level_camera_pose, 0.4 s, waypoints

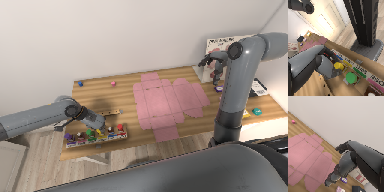R 291 391 388, 0 100 0, -21 0 98, 96, tips 17 -13 122, 29 106 123, 6 107 125, -18 107 121. L -235 624 207, -9 100 3, -97 -9 20, 10, tips 17 -28 123, 25 -63 125, 6 -45 63, -14 -43 56. Base. Camera 712, 0 83 56, 100 0 0
R573598347500600500479500598096t500500500i500500500m500500500r500500500 L441656302491600503403491520010t500500500i500500500m500500500r500500500 B500500500

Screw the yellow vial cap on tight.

L441656302493600506418490557000t504473490i498528487r500501501
